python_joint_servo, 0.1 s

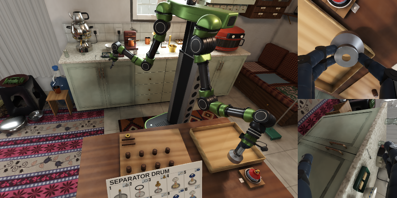R joints 49 11 106 0 -105 0, 445 -648 152, 51 -60 -62, 40 -47 79, 126, tips 0 -75 146, 12 74 147, -12 74 147. L joints 88 22 98 40 -104 123, 166 728 169, 0 -1 -100, 97 25 0, 35, tips 0 26 145, 12 -27 147, -12 -26 147. Torso joints 597. Base. Camera 862 849 902, -43 -64 -64, -86 51 6
right.servo_j([0.863, 0.189, 1.858, -0.006, -1.840, 0.003])
right.gripper.move(0.126)
right.move_thumb(0.000, -0.075, 0.146)
right.move_index(0.012, 0.074, 0.147)
right.move_middle(-0.012, 0.074, 0.147)
left.servo_j([1.540, 0.391, 1.715, 0.694, -1.814, 2.140])
left.gripper.move(0.035)
left.move_thumb(0.000, 0.026, 0.145)
left.move_index(0.012, -0.027, 0.147)
left.move_middle(-0.012, -0.026, 0.147)
torso.move(0.597)
base.move(0.000, 0.000, 0.000)

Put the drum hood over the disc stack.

right.servo_j([0.862, 0.189, 1.857, -0.007, -1.839, 0.004])
left.servo_j([1.610, 0.573, 1.417, 0.695, -1.758, 2.009])
left.gripper.move(0.020)
left.move_thumb(0.000, 0.011, 0.141)
left.move_index(0.012, -0.014, 0.143)
left.move_middle(-0.012, -0.014, 0.143)
